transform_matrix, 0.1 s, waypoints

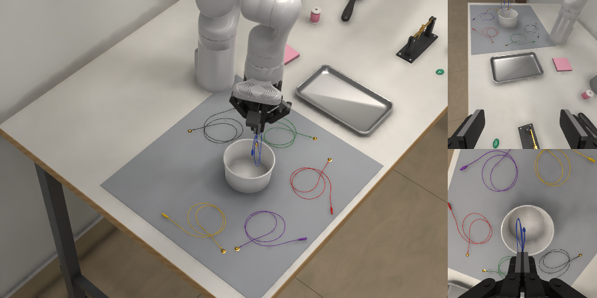R 320 -504 177, 0 0 -100, -89 -45 0, 0. L 415 72 245, -28 -69 -66, -95 27 12, 85. Camera 900 -1356 1322, -39 50 -77, 76 65 3
right matrix: 0.454 -0.891 -0.002 0.320 -0.891 -0.454 0.000 -0.504 -0.001 0.001 -1.000 0.177; gripper: 0.000
left matrix: -0.094 -0.954 -0.283 0.415 -0.668 0.271 -0.693 0.072 0.738 0.124 -0.663 0.245; gripper: 0.085

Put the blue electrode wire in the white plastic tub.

right matrix: 0.450 -0.893 0.002 0.318 -0.893 -0.450 0.002 -0.503 -0.001 -0.003 -1.000 0.130
